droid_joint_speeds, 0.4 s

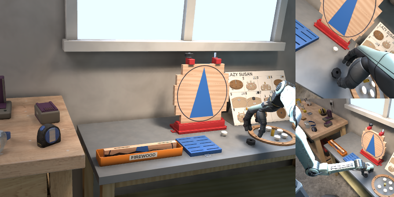R joints 51 -3 97 22 -63 -38, 429 -291 72, 0 1 -100, 95 -30 0, 58, tips 19 18 148, 30 94 150, 8 95 149, -13 48 79. Torso joints 733. Base. Camera -282 992 638, 72 -62 -31, -64 -77 6

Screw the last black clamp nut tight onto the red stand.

[-0.03, 0.01, -0.30, 0.08, 0.28, -0.18, 0.59, -0.001, 0.010, 0.000, 0.000, -0.005, 0.000, 0.000, -0.006, 0.000, 0.000, 0.001, -0.003, 0.000, 0.000, 0.000, 0.000]
